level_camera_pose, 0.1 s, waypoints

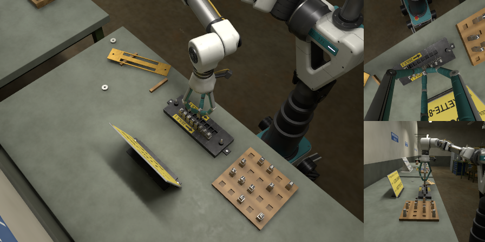R 65 970 632, 0 100 -1, -28 0 -96, 11, tips 0 -13 199, 10 6 199, -11 6 200. Base. Camera 1090, 0 85 52, 100 0 0
R516742408500600499472500404011t500500500i500500500m500500500 B500500500

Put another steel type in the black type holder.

R510745420500600500472500404000t500505499i493496497m508494496
